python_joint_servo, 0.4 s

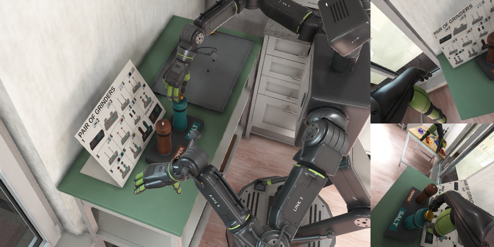R joints 97 31 -100 91 104 -48 -15, 514 -26 999, 1 -1 -100, 34 94 -1, 33, tips 15 23 124, 24 70 126, 7 71 126, -10 40 66, -21 39 59. L joints 32 59 -9 114 56 -90 25, 475 369 1024, 0 0 -100, -100 0 0, 96, tips 15 12 123, 21 -106 124, 4 -106 125, -13 -107 122, -28 -104 102. Torso joints 437. Base. Camera 260 935 2085, 15 -60 -78, -97 -23 0
right.servo_j([1.698, 0.544, -1.747, 1.584, 1.822, -0.837, -0.262])
right.gripper.move(0.033)
right.move_thumb(0.015, 0.023, 0.124)
right.move_index(0.024, 0.070, 0.126)
right.move_middle(0.007, 0.071, 0.126)
right.move_ring(-0.010, 0.040, 0.066)
right.move_little(-0.021, 0.039, 0.059)
left.servo_j([0.554, 1.030, -0.152, 1.983, 0.980, -1.575, 0.429])
left.gripper.move(0.096)
left.move_thumb(0.015, 0.012, 0.123)
left.move_index(0.021, -0.106, 0.124)
left.move_middle(0.004, -0.106, 0.125)
left.move_ring(-0.013, -0.107, 0.122)
left.move_little(-0.028, -0.104, 0.102)
torso.move(0.437)
base.move(0.000, 0.000, 0.000)

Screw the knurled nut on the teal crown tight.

right.servo_j([1.549, 0.360, -1.526, 1.160, 2.122, -1.343, -1.216])
right.move_ring(-0.010, 0.041, 0.066)
left.servo_j([0.553, 1.031, -0.150, 1.983, 0.981, -1.575, 0.429])
